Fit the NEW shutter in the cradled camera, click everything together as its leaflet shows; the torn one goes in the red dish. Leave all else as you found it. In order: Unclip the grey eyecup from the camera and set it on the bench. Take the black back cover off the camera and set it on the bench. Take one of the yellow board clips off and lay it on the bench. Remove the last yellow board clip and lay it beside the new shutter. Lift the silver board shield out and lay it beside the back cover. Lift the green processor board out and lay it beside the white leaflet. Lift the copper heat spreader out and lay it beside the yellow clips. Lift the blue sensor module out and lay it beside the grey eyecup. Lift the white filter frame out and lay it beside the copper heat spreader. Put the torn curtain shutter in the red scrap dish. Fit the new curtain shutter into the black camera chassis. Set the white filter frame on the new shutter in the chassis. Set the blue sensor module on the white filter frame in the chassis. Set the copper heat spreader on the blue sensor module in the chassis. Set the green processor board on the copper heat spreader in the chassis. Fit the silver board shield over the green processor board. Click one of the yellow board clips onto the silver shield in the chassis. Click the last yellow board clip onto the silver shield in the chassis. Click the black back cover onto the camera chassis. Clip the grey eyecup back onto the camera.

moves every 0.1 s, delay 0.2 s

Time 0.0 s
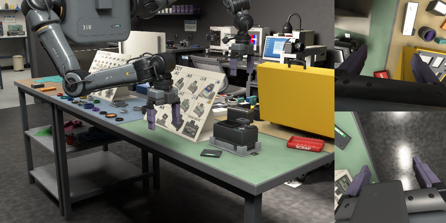C515 R494597573500600500421500439094e414565608 L578568666500600500579500561094e550464725

hold
L498496499
L496489497
L493479495
L491471493
L491473494
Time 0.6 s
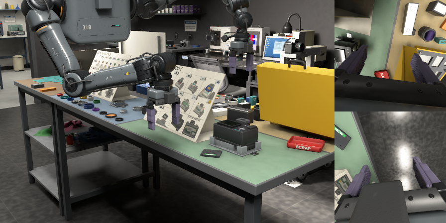C515 R494597573500600500421500439094e414565608 L576563664500600500579500561094e549462726

L493482496
L496490497
hold
hold
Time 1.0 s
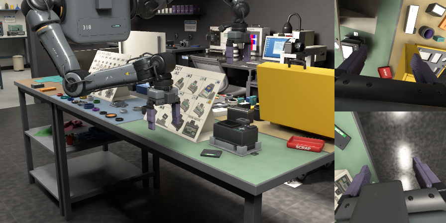C515 R494597573500600500421500439094e414565608 L573555662500600500579500561094e547458727

hold
hold
B501500497
B503500489
L500500500 B507500477
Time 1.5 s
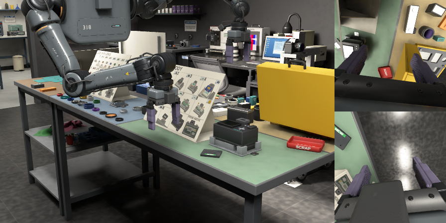C515 R493597572500600500420500440094e413565608 L573554661500600500580500560094e547458726

B510500466
B513500456
B516501447
B518502439
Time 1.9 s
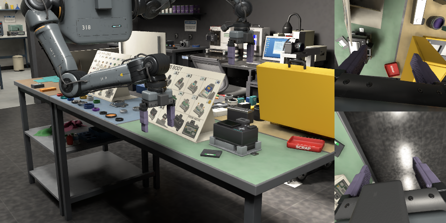C515 R485597563500600500415500447094e409565605 L573554644500600500585500553094e554458710

B520503433
B521503428
B522503424
B523502423
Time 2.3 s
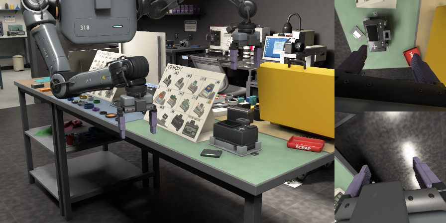C515 R467597545500600500406500465094e401565602 L570554607500600500594500534094e564458675

B523502423
B522503425
B521503428
B520502433
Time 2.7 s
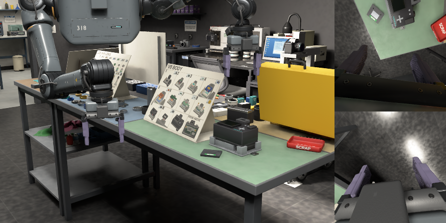C515 R439597527500600500400500491094e391565600 L554554561500600500600500509094e567458633

B518502439
B515502447
B513502457
B510502467
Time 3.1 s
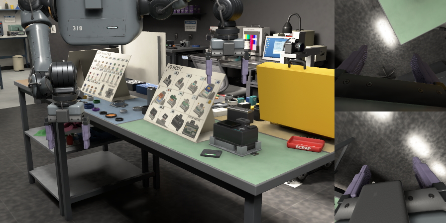C515 R417597520500600500400500509094e383565600 L536554533500600500600500491094e562458600

B507501477
L500500501 B503501488
hold
hold
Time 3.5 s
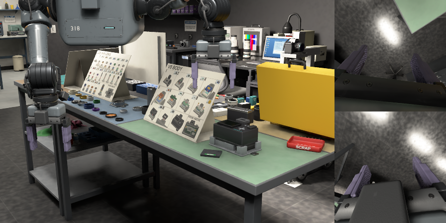C515 R410597519500600500401500515094e380565601 L529554524500600500599500485094e558458587

hold
hold
R500501500 L500501500
R500506500e500506500 L500506500e500506500
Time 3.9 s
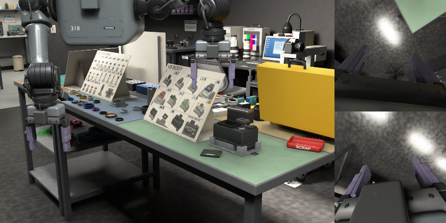C515 R410597519500600500401500515094e380565601 L530554524500600500599500485094e558458587

R500514500e500514500 L500514500e500514500
R500521501e500520500 L500521501e500520500
R500524500e500522501 L500524500e500522499
R500524500e500522501 L500524500e500522499
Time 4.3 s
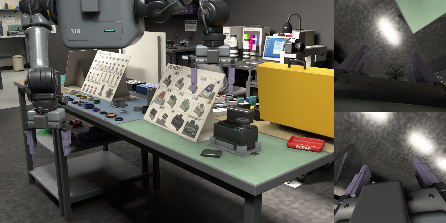C515 R410603519500600500401500515094e380570601 L530560524500600500599500485094e558463587

R500521500e500521500 L500521500e500521500
R500514500e500519499 L500514500e500518502
R500506500e500510499
hold
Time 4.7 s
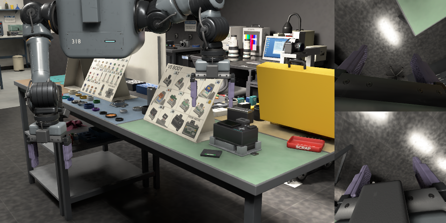C515 R410612519500600500401500515094e380579601 L530569524500600500599500485094e558473587

L500500499
R500501500
hold
L501499501500501500500
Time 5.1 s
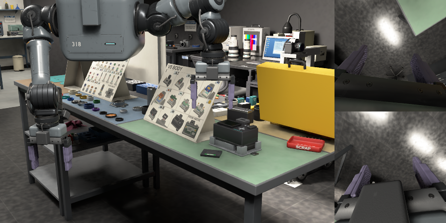C515 R410612519500600500401500515094e380580601 L529569524500600500599500485094e558473587

L503495506500504500500
L506493513500509500496
L511495525500519500500e512501526
L516500537500528500482e513497536
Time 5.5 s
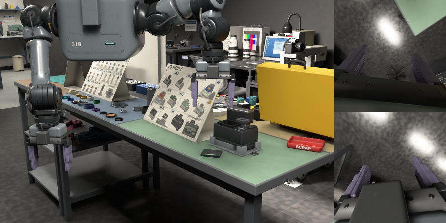C515 R410612519500600500401500515094e380580601 L531568527500600500598500478094e560473591

L518505543500532500500e513499541
L518508544500533499480e507492541
L518510545501533499500e501486539
L519510545501533500490e497483539
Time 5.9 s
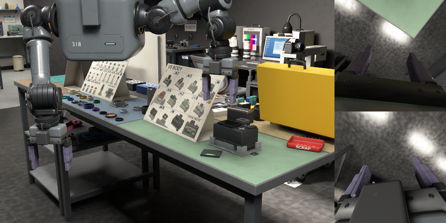C515 R410612519500600500401500515094e380580601 L539569544500600500577500437063e566472608

L519512545501533500500e494482538
L519513545500533500495e490481534
L519514545500533500500
R500500500 L519515545500533500500
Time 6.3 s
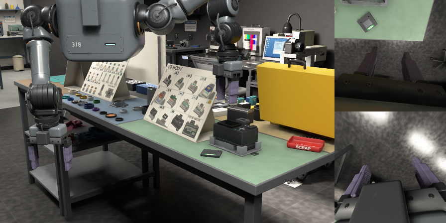C515 R410612519500600500401500515094e380580601 L547574564500600500537500407048e564464624

L519516545501533500500
L519516545501533500500
L519517545500534500500
L519518545500534500500
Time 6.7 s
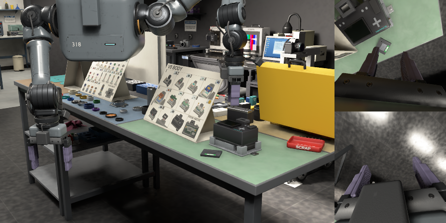C515 R410612519500600500401500515094e380580601 L556581583500600500488500401048e559458635

L518520544500534500500
L518522543500533499500
L517523540500530500500
L514523534500525500500
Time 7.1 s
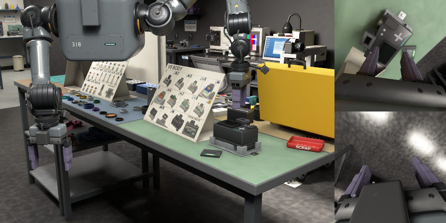C515 R410612519500600500401500515094e380580601 L565590602500600500441500420048e557456641

L509520522500517500500
L504515511500509500500
L502509504
L501505501
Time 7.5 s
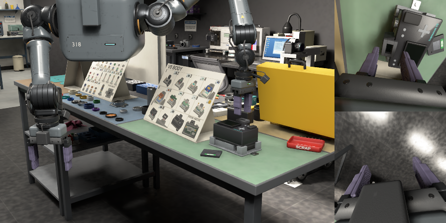C515 R410612519500600500401500515094e380580601 L570599613499600500421499438048e559459640

hold
L500501500
hold
hold
L500506498500501499500
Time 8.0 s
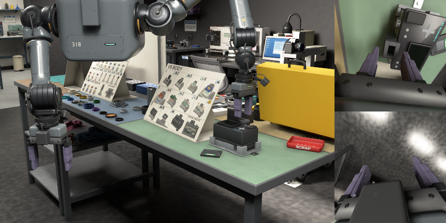C515 R410612519500600500401500515094e380580601 L570600613500600500421500439048e560460640

L500511498
L500513499
L501511499500500500460
L500507500500500500460
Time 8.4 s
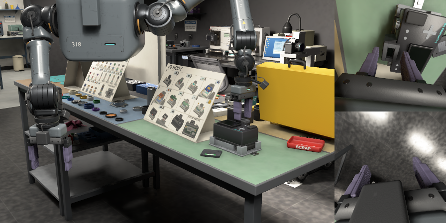C515 R410612519500600500401500515094e380580601 L570604612500600500421500439048e563463638

L499503500500500500460
hold
L500500500500500500465
hold
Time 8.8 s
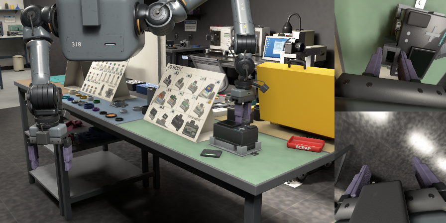C515 R410612519500600500401500515094e380580601 L570606612500600500421500439033e564465637

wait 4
L500499500500498500500
L500498500500496500500
L500498500500496500500
L500499500500497500500
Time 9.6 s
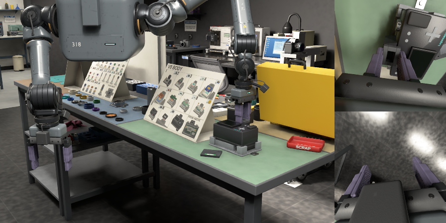C515 R410612519500600500401500515094e380580601 L570605612500600500422500437033e563465638

L500498500500501500500
L500497500500505500500
L500497500500505500500
L500499500
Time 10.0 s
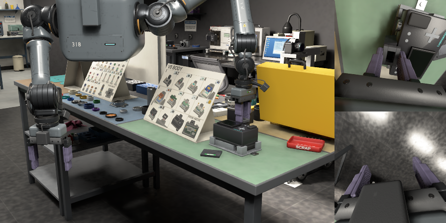C515 R410612519500600500401500515094e380580601 L570605612500600500421500438033e563464638

hold
hold
L502495501
L506490503
L519491509
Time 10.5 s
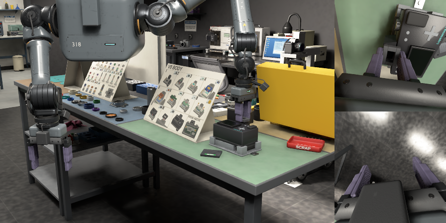C515 R410612519500600500401500515094e380580601 L570604612500600500420500440033e562463638

L531496515
L537508518
L536521517
L528534514500500500500
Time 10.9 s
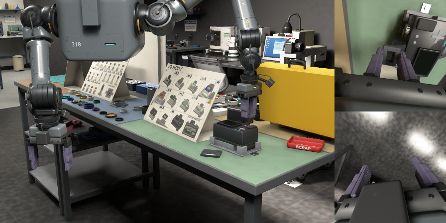C515 R410612519500600500401500515094e380580601 L580602617500600500420500439033e562463639

L520541510e520537493
L511540505
L505534502
L502525501
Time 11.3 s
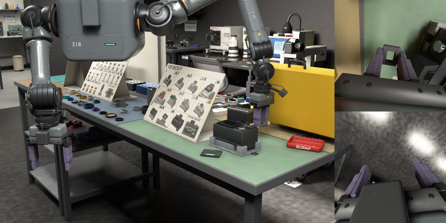C515 R410612519500600500401500515094e380580601 L591617622500600500420500439033e570477635

L501517500
L500510500
L499506500500500500515
L500503500
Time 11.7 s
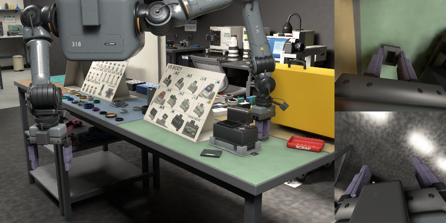C515 R410612519500600500401500515094e380580601 L592627622500600500420500439033e573485632

hold
hold
hold
hold
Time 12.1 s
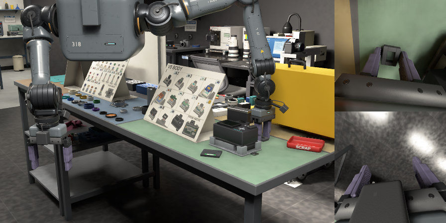C515 R410612519500600500401500515094e380580601 L592628622500600500420500439048e573485631

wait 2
L500493500
L500483500
L500469500
L497459498500500500503
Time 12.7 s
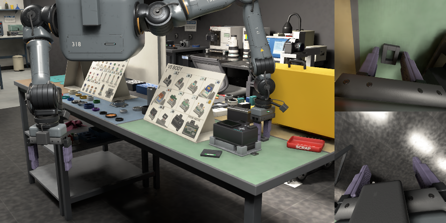C515 R410612519500600500401500515094e380580601 L592625622500600500420500439048e572482633

L491453494e480461516
L483454488500500500516
L472461481
L464471475500499501513
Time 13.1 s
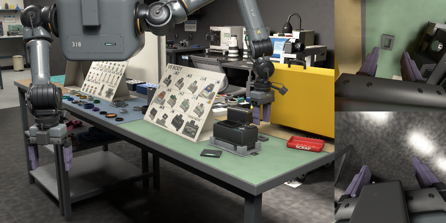C515 R410612519500600500401500515094e380580601 L588605620501600500420501439054e564466639

L459483471
L457492470
L459502471
L464509475
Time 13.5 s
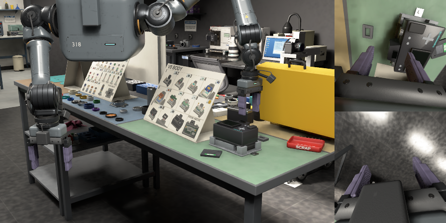C515 R410612519500600500401500515094e380580601 L570596608500600500421500439067e559458639

L476512483
L487512491
L495509497
L498505499
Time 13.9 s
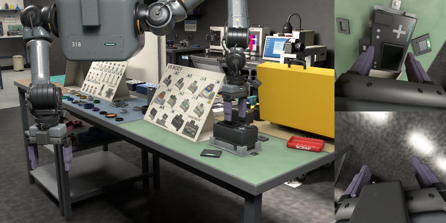C515 R410612519500600500401500515094e380580601 L559601601500600500421500439067e563464634

L500502500
hold
hold
hold
L500504500
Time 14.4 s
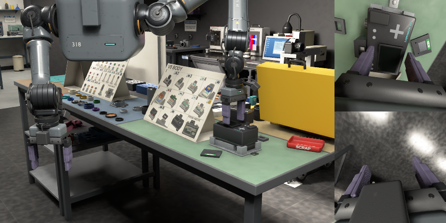C515 R410612519500600500401500515094e380580601 L559602601500600500421500439067e564465633

L500508500
L500509500
L500507500500500500460
L500504499500500500460
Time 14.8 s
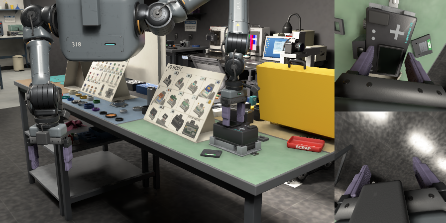C515 R410612519500600500401500515094e380580601 L559605601500600500421500439067e565467632

L500502499500500500460
hold
L500500500500500500460
L500500500500500500460
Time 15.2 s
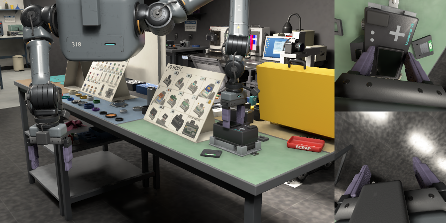C515 R410612519500600500401500515094e380580601 L559606601500600500421500439054e566468631

L500500500500500500490
L500500500500500500490
L500500500500500500490
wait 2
L500498500500498500500
L500497500500496500500
L500496500500495500500
L500498500500495500500
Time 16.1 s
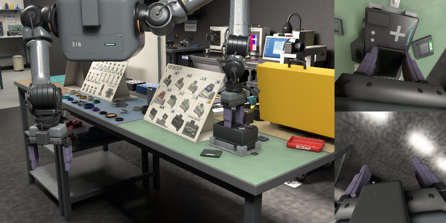C515 R410612519500600500401500515094e380580601 L559606601500600500422500437053e566468632

L500497500500501500500
L500496500500506500500
L500497500500505500500
hold
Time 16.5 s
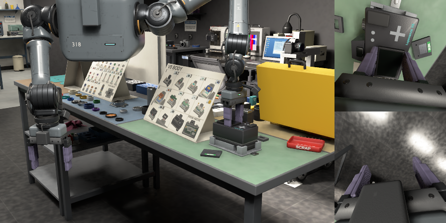C515 R410612519500600500401500515094e380580601 L559605601500600500422500437053e565467632

hold
hold
L501492500
L501484500e492489510
L500477500
